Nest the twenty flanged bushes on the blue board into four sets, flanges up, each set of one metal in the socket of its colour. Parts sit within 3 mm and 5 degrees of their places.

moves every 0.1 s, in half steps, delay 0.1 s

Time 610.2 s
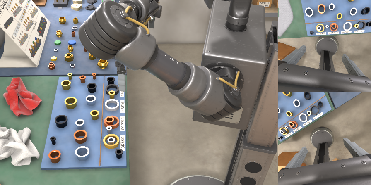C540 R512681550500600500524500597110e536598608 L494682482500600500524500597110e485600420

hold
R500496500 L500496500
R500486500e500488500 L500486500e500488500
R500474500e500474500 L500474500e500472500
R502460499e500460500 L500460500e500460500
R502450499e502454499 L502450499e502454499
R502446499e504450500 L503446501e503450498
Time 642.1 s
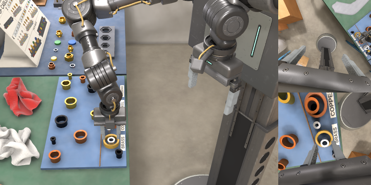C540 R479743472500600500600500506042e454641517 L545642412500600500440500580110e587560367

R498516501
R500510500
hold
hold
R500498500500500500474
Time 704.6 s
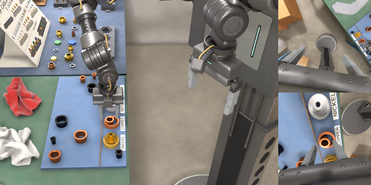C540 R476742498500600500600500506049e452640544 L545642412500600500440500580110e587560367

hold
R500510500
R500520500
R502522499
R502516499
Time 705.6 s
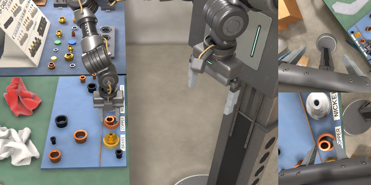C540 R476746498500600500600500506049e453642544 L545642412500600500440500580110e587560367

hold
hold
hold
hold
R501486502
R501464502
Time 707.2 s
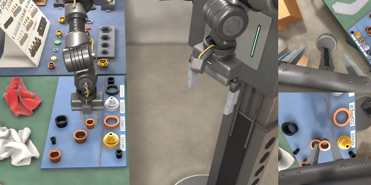C540 R458734480500600504600500506033e451632528 L545642412500600500440500580110e587560367

R421508424503500501500
R420510425505500501500
R424512429
R434514437504500502500
R451514453
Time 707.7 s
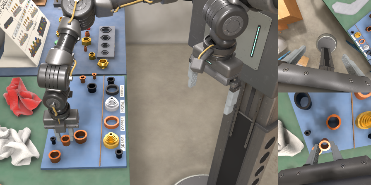C540 R438735461500600508600499506033e456634504 L545642412500600500440500580110e587560367

R468512470
R482510485501500502500
hold
hold
hold
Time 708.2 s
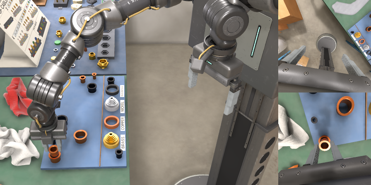C540 R431738453500600509600500506033e463639490 L545642412500600500440500580110e587560367

hold
R500500500
R498504501
R498508501
R500508500
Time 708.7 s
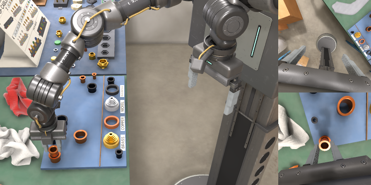C540 R431739453499600509600500506033e463639490 L545642412500600500440500580110e587560367

R502506499497500499500
R501506502490500499500
R500508504486500499500
R499508505487500501500
R499510503491500501500
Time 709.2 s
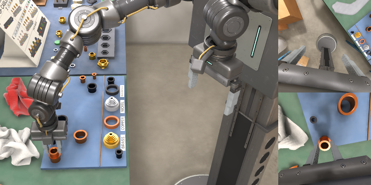C540 R431741454500600503600500506033e461640495 L545642412500600500440500580110e587560367

R500510500
R502512499
R502512499
R500510500
R500506500
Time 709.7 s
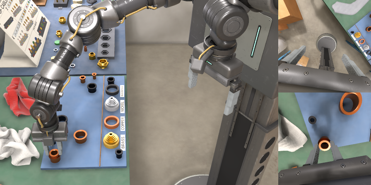C540 R431744454500600500600500506033e460641497 L545642412500600500440500580110e587560367

R501504502500500500510
R501502502500500500508
hold
hold
hold
hold
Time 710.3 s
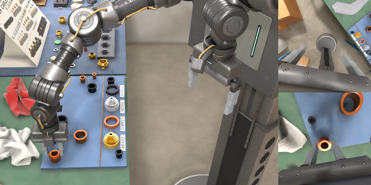C540 R431745454500600500600500506041e461642497 L545642412500600500440500580110e587560367

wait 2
R500486500500500500522
R501476502
R507474508
R516484518
R532490537
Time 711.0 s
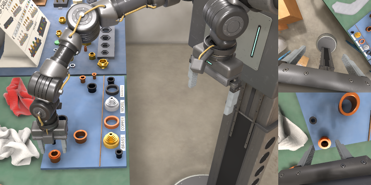C540 R431741454500600500600500506063e459640499 L545642412500600500440500580110e587560367

R545496552
R555500565
R557504568
R556506566
R554508559
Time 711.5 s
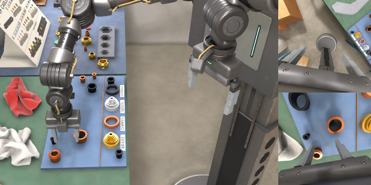C540 R440740465499600500600501506063e453637517 L545642412500600500440500580110e587560367

R541508545
R526506528
R513504513
hold
hold
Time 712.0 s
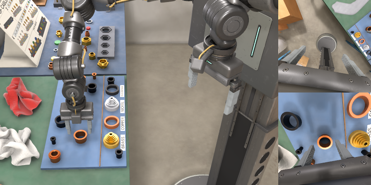C540 R450742477499600500600501506063e452638528 L545642412500600500440500580110e587560367

hold
R501510502
R501520502
R501522502
R500516500
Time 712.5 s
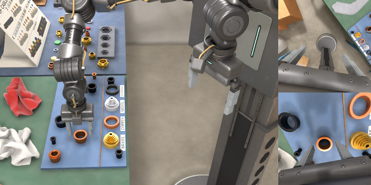C540 R450744478500600500600500506063e452639527 L545642412500600500440500580110e587560367

R500508500
R500504500
hold
R500500500500500500475
hold
hold
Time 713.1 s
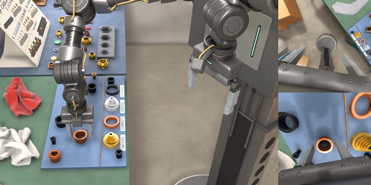C540 R450746478500600500600500506063e452640527 L545642412500600500440500580110e587560367

hold
hold
hold
R502490499
R502474499
R505460504
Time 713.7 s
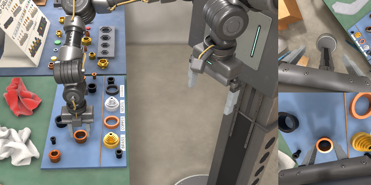C540 R450746478500600500600500506049e452640527 L545642412500600500440500580110e587560367

R513458511502500499500
R533464524e494472518
R554472540504500500500
R570482554507500500500
R580492559507500500500
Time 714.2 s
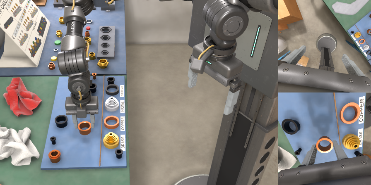C540 R456737482500600501600500506049e451634531 L545642412500600500440500580110e587560367

R580502559507500500500
R579510557506500499500
R566516547506500499500
R547524535
R526522520
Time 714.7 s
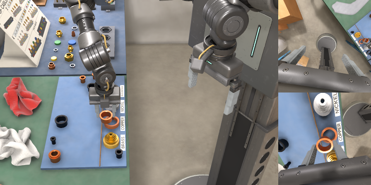C540 R475738496499600507600500506049e451637537 L545642412500600500440500580110e587560367

R511512507502500499500
R503502501
hold
hold
R500502500
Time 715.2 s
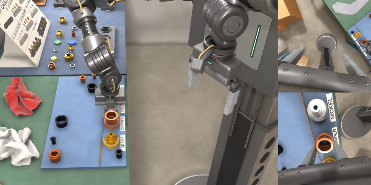C540 R478741499500600508600500506049e452639537 L545642412500600500440500580110e587560367

R500506500
R500510500
R500508500
R502506499498500501500
R502504499491500501500
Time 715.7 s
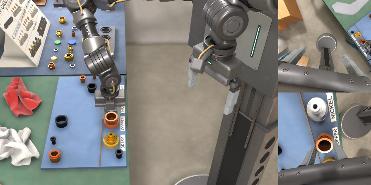C540 R478743499500600508600500506049e452641537 L545642412500600500440500580110e587560367

R501506502488500500500
R499508503488500500500
R499510503493500500500
R498510501496500500500
R500508500
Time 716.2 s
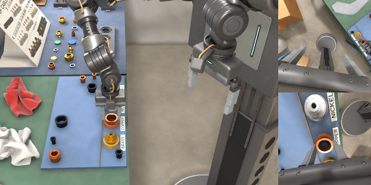C540 R478745499500600500600500506049e453642543 L545642413500600500440500580110e587560367

R500506500
R500504500500500500510
R500502500500500500508
hold
hold
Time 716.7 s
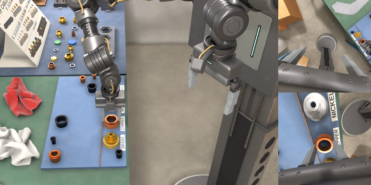C540 R478746499500600500600500506056e453643544 L545642412500600500440500580110e587560367

hold
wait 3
R501486502
R500474500
R493470492e492472495
R484476484
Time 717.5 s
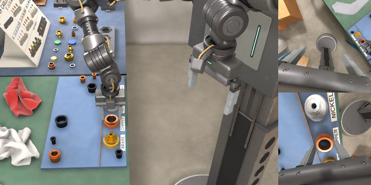C540 R478744499500600500600500506057e453642544 L545642412500600500440500580110e587560367

R467482469
R452486454
R433490440
R422494428
R416498422
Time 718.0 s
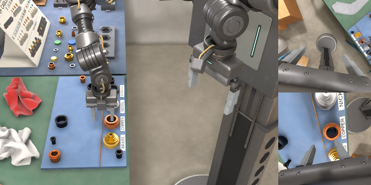C540 R471739492500600500600500506057e451637538 L545642412500600500440500580110e587560367

R418498421
R419500423
R420502425
R417504424
R418504426
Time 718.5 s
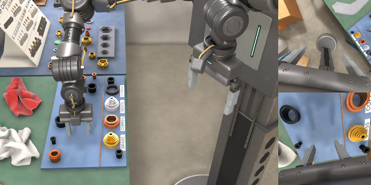C540 R450739473500600500600500506057e452637521 L545642412500600500440500580110e587560367

R426504432
R438504444
R457504460
R472504477
R488502491
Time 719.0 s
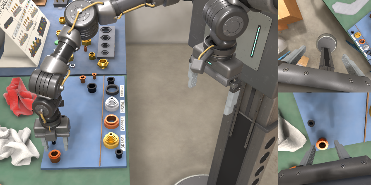C540 R432740455500600500600500506057e458639500 L545642412500600500440500580110e587560367

hold
hold
hold
hold
R500514500
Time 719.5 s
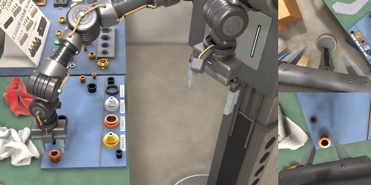C540 R431741454500600500600500506057e460640498 L545642412500600500440500580110e587560367

R500526500
R501530502
R500520500
R500512500
hold
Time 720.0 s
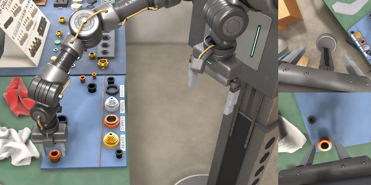C540 R431746453500600500600500506057e461644496 L545642412500600500440500580110e587560367

R501500502
R501498502500500500474
hold
hold
hold
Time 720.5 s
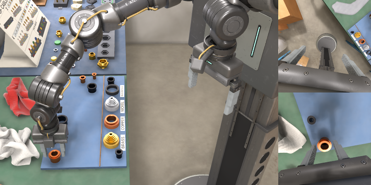C540 R431746454500600500600500506044e461644496 L545642412500600500440500580110e587560367

R500500500
hold
R500498500
R500486500
R501470502
R506458506
R518454515
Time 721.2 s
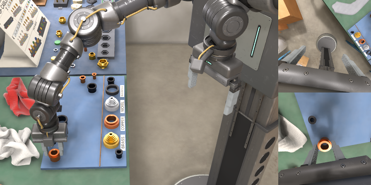C540 R431745454500600500600500506041e460642497 L545642412500600500440500580110e587560367

R535460530502500499500
R548470546e471466564
R565480561503500498500
R576484571504500500500
R585490575504500500500
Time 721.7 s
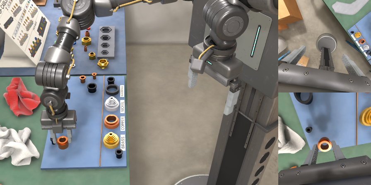C540 R438736461500600501600500506041e454634511 L545642412500600500440500580110e587560367

R586496577504500500500
R586500577506500499500
R586504577
R584508578504500500500
R582510574504500500500
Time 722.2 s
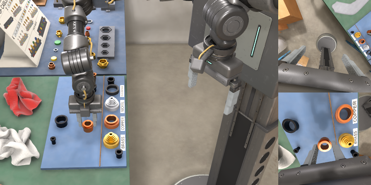C540 R460734481499600505600501506041e451633529 L545642412500600500440500580110e587560367

R575510567
R562510556503500498500e502508522
R543512540503500498500e502506511
R526510524e504510502
R513506511
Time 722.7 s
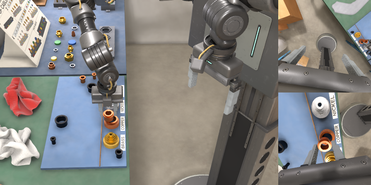C540 R476737497499600508600500506041e451636537 L545642413500600500440500580110e587560367

hold
hold
R500500500
R501504502
R503508501
R503508501
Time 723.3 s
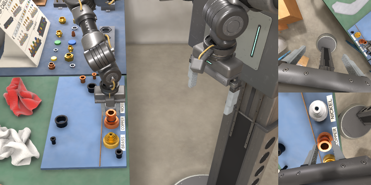C540 R478738499500600508600500506041e451638538 L545642412500600500440500580110e587560367

R501506497
R502506499496500500500
R501506502488500500500
R500508504488500500500
R500510504490500499500
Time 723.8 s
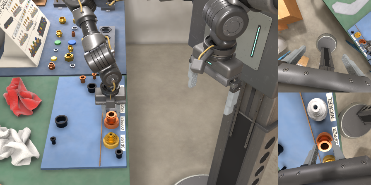C540 R478741499500600505600500506041e452640540 L545642412500600500440500580110e587560367

R499510503
R501510502497500499500
R503512501
R503512501
R500508500
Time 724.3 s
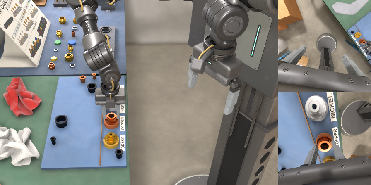C540 R478743499500600500600500506041e453642545 L545642412500600500440500580110e587560367

R500506500500500500510
R500502500500500500508
hold
hold
hold
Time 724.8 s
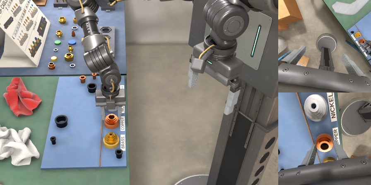C540 R478745499500600500600500506049e453643544 L545642412500600500440500580110e587560367

hold
hold
hold
hold
hold
R500482500500500500493
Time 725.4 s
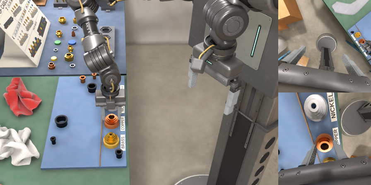C540 R478745499500600500600500506049e453643545 L545642412500600500440500580110e587560367

R501466502
R496460509
R491468520
R479478538
R470486558
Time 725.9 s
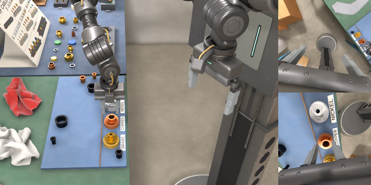C540 R477738501500600500600500506042e452638547 L545642412500600500440500580110e587560367

R460492578
R453496589e525476599
R450500595e532478600
R449504598e537478597
R449506598
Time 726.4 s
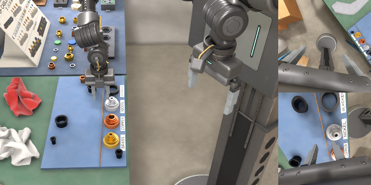C540 R466736522500600500600500506042e457633569 L545642413500600500440500580110e587560367

R448510596
R449512594
R448512596
R449510598
R450510595
